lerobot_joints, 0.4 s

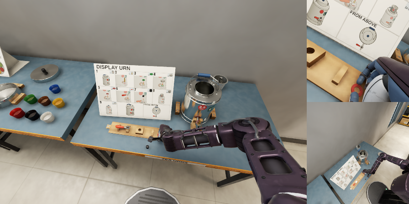R joints 63 20 -120 96 8 -57 124, 437 28 2, 0 25 -97, 100 0 0, 9, tips 15 23 91, 15 53 92, 5 37 57, -8 34 52, -18 33 47. Torso joints 760. Base. Camera 126 10 675, 62 10 -78, 15 -99 0
{"j1.pos": 62.9, "j2.pos": 19.5, "j3.pos": -119.6, "j4.pos": 95.9, "j5.pos": 8.4, "j6.pos": -57.2, "j7.pos": 124.3, "grip.pos": 11, "thumb_x.pos": 14.8, "thumb_y.pos": 23.5, "thumb_z.pos": 90.5, "index_x.pos": 14.9, "index_y.pos": 52.9, "index_z.pos": 91.7, "middle_x.pos": 5.4, "middle_y.pos": 36.7, "middle_z.pos": 57.4, "ring_x.pos": -8.0, "ring_y.pos": 33.6, "ring_z.pos": 51.7, "little_x.pos": -17.6, "little_y.pos": 32.9, "little_z.pos": 46.5, "t1.pos": 760.2, "forward.pos": 0.0, "left.pos": 0.0, "turn_left.pos": 0.0}

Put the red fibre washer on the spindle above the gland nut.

{"j1.pos": 63.9, "j2.pos": 20.0, "j3.pos": -119.6, "j4.pos": 97.6, "j5.pos": 9.2, "j6.pos": -58.0, "j7.pos": 124.1, "grip.pos": 0, "thumb_x.pos": 15.2, "thumb_y.pos": 27.2, "thumb_z.pos": 88.8, "index_x.pos": 15.8, "index_y.pos": 47.9, "index_z.pos": 89.6, "middle_x.pos": 5.4, "middle_y.pos": 37.7, "middle_z.pos": 54.3, "ring_x.pos": -8.0, "ring_y.pos": 34.0, "ring_z.pos": 49.7, "little_x.pos": -17.7, "little_y.pos": 33.9, "little_z.pos": 44.2, "t1.pos": 760.4, "forward.pos": 0.0, "left.pos": 0.0, "turn_left.pos": 0.0}
